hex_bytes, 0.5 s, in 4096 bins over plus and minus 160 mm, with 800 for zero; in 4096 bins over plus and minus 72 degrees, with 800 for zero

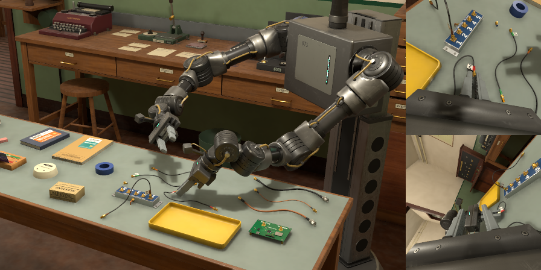R -97 715 1575, 18 4 -98, -58 81 -8, 38. L -51 830 1482, -63 77 9, 14 0 99, 7. Camera 849, 1 40 92, 100 -2 0

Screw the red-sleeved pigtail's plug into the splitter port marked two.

800800800800800800A6D800800800800800800F53
